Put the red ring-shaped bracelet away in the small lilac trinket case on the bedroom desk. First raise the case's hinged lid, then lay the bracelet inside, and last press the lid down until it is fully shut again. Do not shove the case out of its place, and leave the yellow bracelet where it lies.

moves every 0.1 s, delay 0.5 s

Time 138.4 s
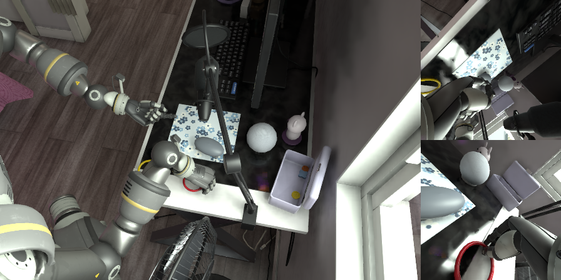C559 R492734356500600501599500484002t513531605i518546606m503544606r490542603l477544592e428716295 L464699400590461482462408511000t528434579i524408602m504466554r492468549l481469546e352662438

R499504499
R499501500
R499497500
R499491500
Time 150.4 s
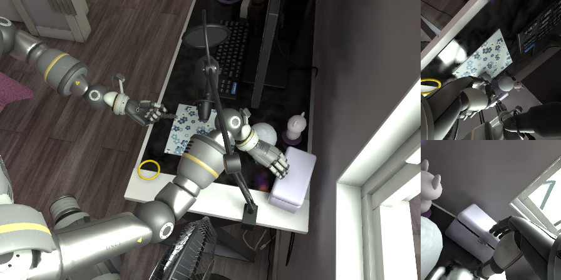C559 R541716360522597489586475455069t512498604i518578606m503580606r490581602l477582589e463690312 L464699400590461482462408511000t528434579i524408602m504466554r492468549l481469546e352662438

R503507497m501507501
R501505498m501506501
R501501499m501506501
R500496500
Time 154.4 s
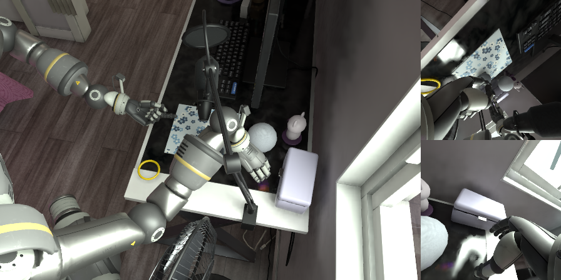C559 R527715361508598518574506433070t512498604i518580605m503581605r490581602l477582589e456696312 L464699400590461482462408511000t528434579i524408602m504466554r492468549l481469546e352662438

R479513484501491486500
R482514485496491486500
R485514488493492486500
R486513491490493488500
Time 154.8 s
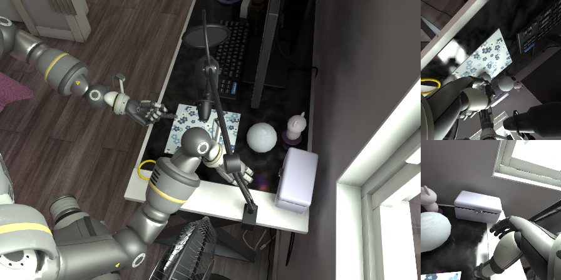C559 R515714358520590540578510438070t512498604i518580605m503581605r490581602l477582589e443709299 L464699400590461482462408511000t528434579i524408602m504466554r492468549l481469546e352662438

R487511494488495489500
R488507498486497491500
R488504502484499493500
R489501505483500495500
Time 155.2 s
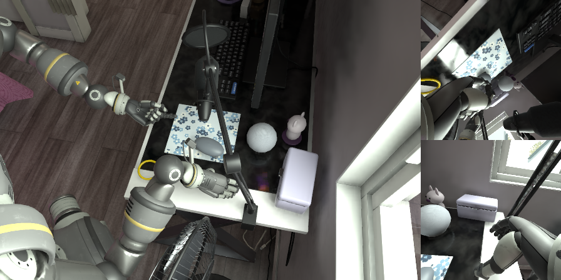C559 R505719351532584544586494450070t512498604i518580605m503581605r490581602l477582589e432717282 L464699400590461482462408511000t528434579i524408602m504466554r492468549l481469546e352662438

R490500507483500497500
R492498509483499500500
R493498509483499503500
R495497508483498505500
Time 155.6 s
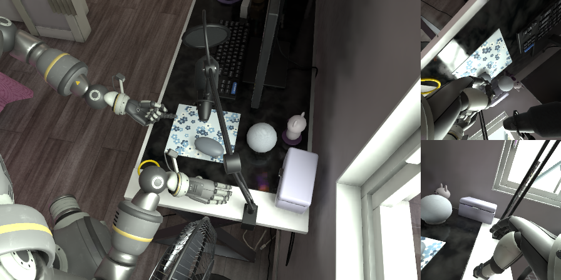C559 R500724348543584532587471460070t512498604i518580605m503581605r490581602l477582589e429718274 L464699400590461482462408511000t528434579i524408602m504466554r492468549l481469546e352662438

R497497506484497507500
R499498504486496509500e512495514
R500499503487495511500
R502499502488494512500
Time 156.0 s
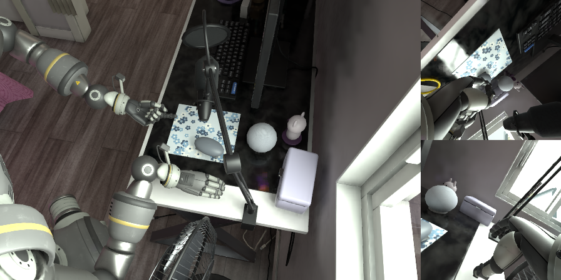C559 R496724350547588510586458470070t512498604i518580605m503581605r490581602l477582589e430717280 L464699400590461482462408511000t528434579i524408602m504466554r492468549l481469546e352662438

R502500500489493512500
R503501499491493513500
R504501498492494512500
R502501499495495509500
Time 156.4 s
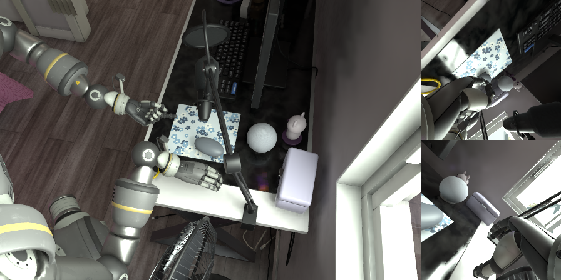C559 R494723353537592490591461484070t512498604i518580605m503581605r490581602l477582589e434716287 L464699400590461482462408511000t528434579i524408602m504466554r492468549l481469546e352662438

R502500499497497505500
R501500499498498503500
R501501499499498503500
hold
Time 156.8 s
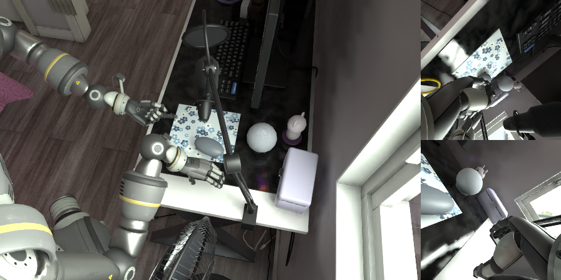C559 R494723352521595477598478499070t512498604i518580605m503581605r490581602l477582589e438713291 L464699400590461482462408511000t528434579i524408602m504466554r492468549l481469546e352662438

hold
hold
R500497500 L500497500
R500489500500500499500e493492504 L500489500501500499500e494497495
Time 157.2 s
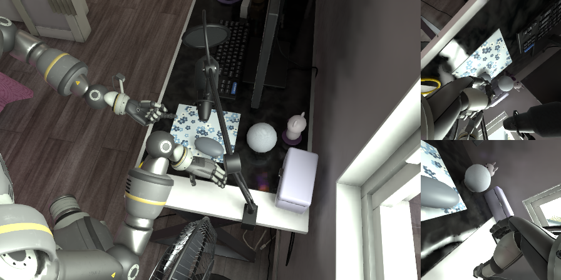C559 R495723352513595472599488506070t512498604i518580605m503581605r490581602l477582589e440712292 L464699400590461482462408511000t528434579i524408602m504466554r492468549l481469546e352662438

R501480501e486482506 L500480500e490493490
R499474500501500499500e484475506 L498474499501500499500e490487488
R499472499e485474506 L499473499e492483489
R501476499e486475505 L501476500e494482490
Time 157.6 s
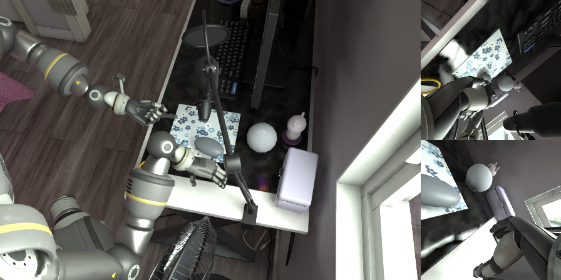C559 R495723352512595472599489507070t512498604i518580605m503581605r490581602l477582589e441712292 L464699400590461482462408511000t528434579i524408602m504466554r492468549l481469546e352662438

R500480501e488475504 L500480500e495483490
R499481500e489475503 L500480500e496483491
R500481500e490475503 L500481500e496483491
R500483500e490475502 L500484500e496485491
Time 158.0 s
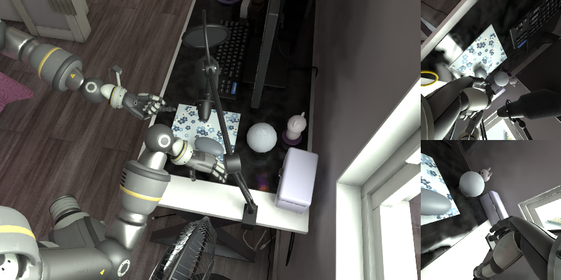C559 R495713352513595473599488506070t512498604i518580605m503581605r490581602l477582589e436706295 L464689400589459481460409510000t528434579i524408602m504466554r492468549l481469546e348658435

R500484500e489475503 L500484500e497485491
R500483499e489475504 L500483500499500501500e497483491
R499484500499500501500e488475505 L500484500e498484491
R499489500e487476506 L500489501e497489490
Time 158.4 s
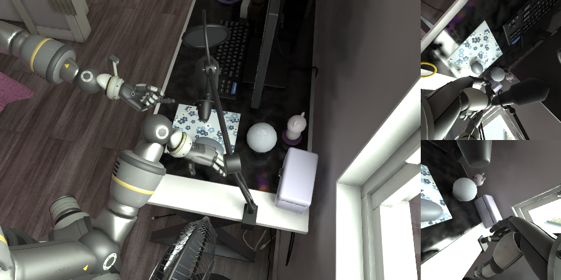C559 R495703352513595473599488506070t512498604i518580605m503581605r490581602l477582589e431694297 L464679400589459481460409510000t528434579i524408602m504466554r492468549l481469546e346650431

R500495500e487482505 L501495501500500501500e498495491
R500500500e491492504 L501500500
L500502500
R501500500500500500500
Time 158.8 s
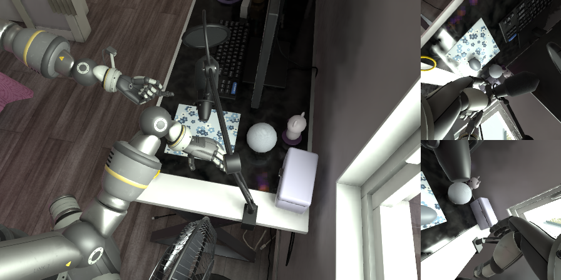C559 R495696352513595473599488507070t512498604i518580605m503581605r490581602l477582589e426683298 L464671400590460481461408511000t528434579i524408602m504466554r492468549l481469546e344643427

hold
R500498500
R500501498498501501500t500497500i500503500m500502500r500503500l500502499
R499508493495502504500t501494500i500506500m500506500r500506500l500504498e509499495
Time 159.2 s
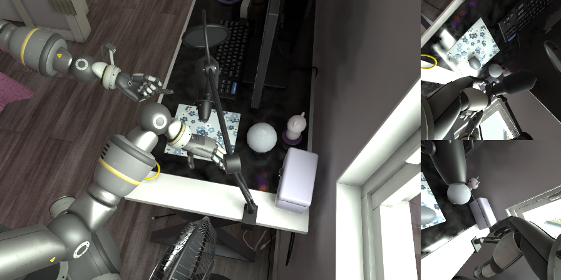C559 R495694352512595472599489507070t512498604i518580605m503581605r490581602l477582589e421675300 L464670400590461482462408511000t528434579i524408602m504466554r492468549l481469546e343641423

R498515486492504506500t501491499i500508499m500509500r500509500l499506497e515499490
R498521480489506508500t500490497i500509497m500511498r500511498l500507496e518497488
R497524477488506510500t500491496i500508496m500509497r500510496e517496491
R497524476487506510500i500506496m500506497e511496496
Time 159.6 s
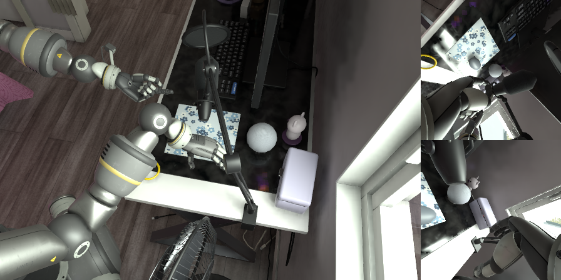C559 R495694351512595471599490506070t512498604i518580605m503581605r490581602l477582589e421676300 L464670400590461482462408511000t528434579i524408602m504466554r492468549l481469546e343641423

R498525476487507510500i500505497r500503498l500503498
R499524477487507510500i500504497l499503498
R501524478487506510500l499503498
R502523478487506510500e512491505
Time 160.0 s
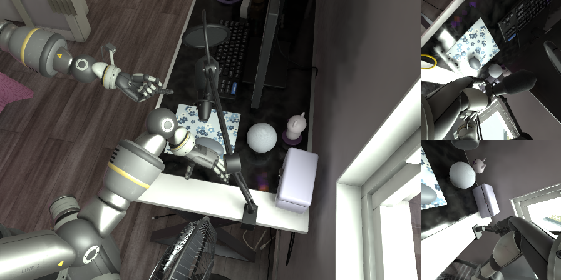C559 R494702344500591458600500500081t513488603i518589604m503591604r490591602l477589585e426675297 L464670400590461482462408511000t528434579i524408602m504466554r492468549l481469546e343641423

R502520480489506509500e513490505
R502515485492504507500
R501509491495502504500
hold
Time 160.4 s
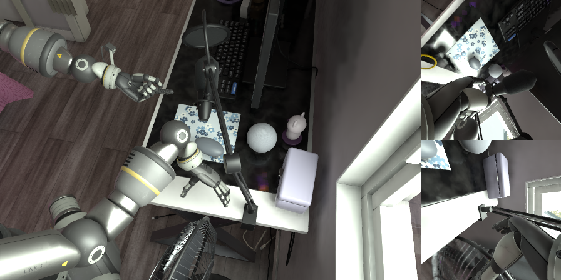C559 R492712333481579442598515488081t513484600i518592603m503596602r489596599l477592583e430673296 L464670400590461482462408511000t528434579i524408602m504466554r492468549l481469546e343641423

R500500499
R500500500500500500500
hold
hold
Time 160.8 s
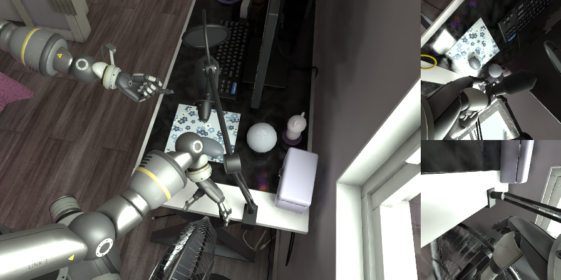C559 R492720325467566433594525478081t513484600i517592603m503596602r489596599l476593582e435669299 L464670400590461482462408511000t528434579i524408602m504466554r492468549l481469546e343641423

R494500498500498500500
R487501496500496500500
R484501494500495500500e481517488
R486500495500494500500
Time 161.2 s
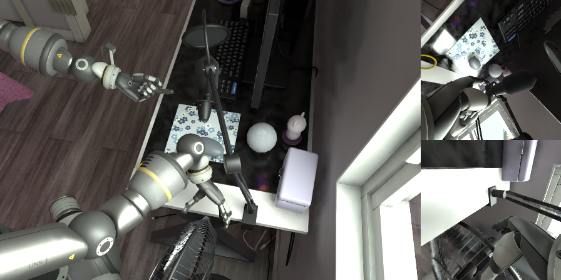C559 R492720324466565432594525478081t513484600i517592603m503596602r489596599l476593582e435668299 L464670400590461482462408511000t528434579i524408602m504466554r492468549l481469546e343641423

R487500497500495500500
R488500497500495500500
R488500496500495500500i500504498
R488501496500495500500i500504497
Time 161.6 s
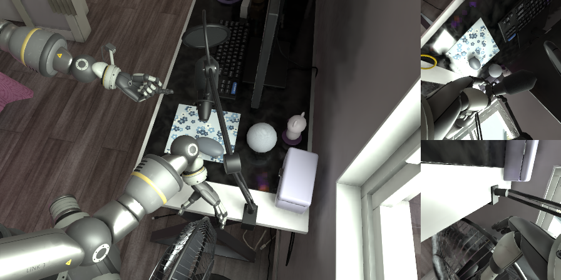C559 R489721323469566431595525481081t513484600i517592603m503596602r489596599l476593582e433671297 L464670400590461482462408511000t528434579i524408602m504466554r492468549l481469546e343641423

R488501496499496500500i500505496
R489500496499496500500i501505496
R493500498i501505495
Ri500501498
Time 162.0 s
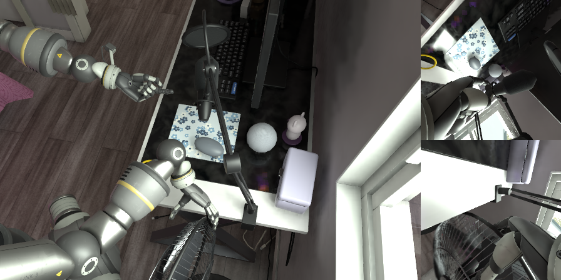C559 R483721322475566429596525490081t513484600i517592603m503596602r489596599l476593582e426677292 L464670400590461482462408511000t528434579i524408602m504466554r492468549l481469546e343641423

Ri500499500m500498501
hold
R499500499
R496500498501498500500
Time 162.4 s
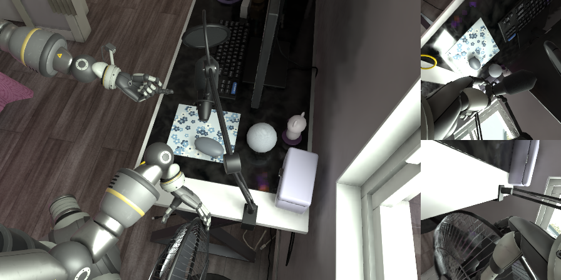C559 R478721320480565427597525496081t513484600i518596601m503597602r489596599l476593582e422680287 L464670400590461482462408511000t528434579i524408602m504466554r492468549l481469546e343641423

R492500497500497500500
R490500496500496501500
R489500495500496501500
R490501496500496500500
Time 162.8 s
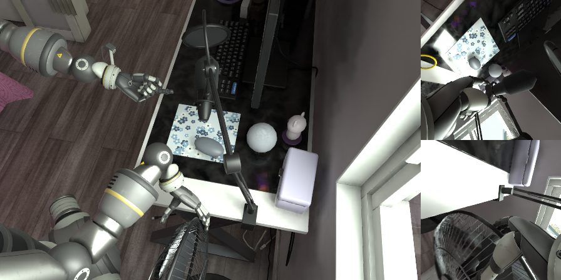C559 R478721320480565427597525496081t513483600i518595600m503596602r489596599l476593582e421681287 L464670400590461482462408511000t528434579i524408602m504466554r492468549l481469546e343641423

R491501497500496500500
R495500498m501499500
hold
hold
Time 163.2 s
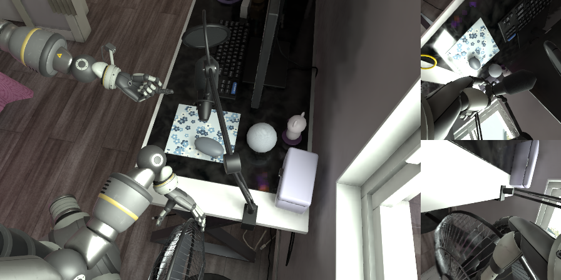C559 R475720319484566426597525501081t513483600i518595600m503596602r489596599l476593582e419682284 L464670400590461482462408511000t528434579i524408602m504466554r492468549l481469546e343641423

R508496506t500498499i500502500m501502499r500502499l500502498
R514491513501500499500t500495497i500505497m501506496r500505497l500504496
R512483519504500496500m501507496l500504497
R505477520507501494500m500504497
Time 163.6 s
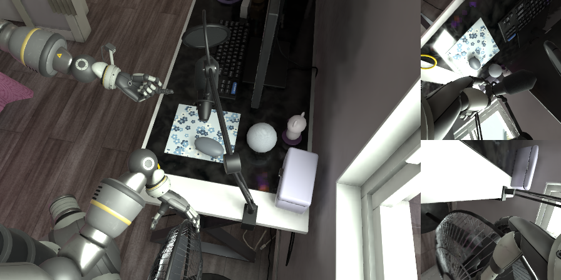C559 R472721318487566426597525505081t513483600i518595600m503595602r489596599l476593582e416684280 L464670400590461482462408511000t528434579i524408602m504466554r492468549l481469546e343641423

R499473518510501493500
R496471515511501492500m499500500l500501499
R492471511511501491500e496502497
R488472509510501491500e495503495
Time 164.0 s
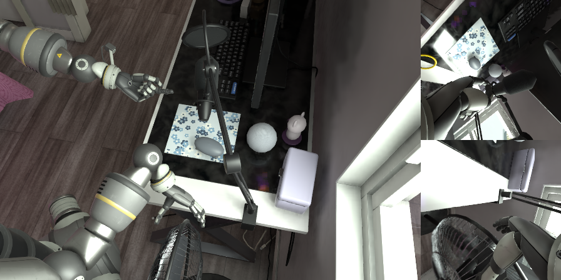C559 R476718321488567426597524505081t513480599i518598599m504598600r489599597l477594581e418683283 L464670400590461482462408511000t528434579i524408602m504466554r492468549l481469546e343640423

R488477506508501493500
R491484504506501495500
R496492502503500497500
hold
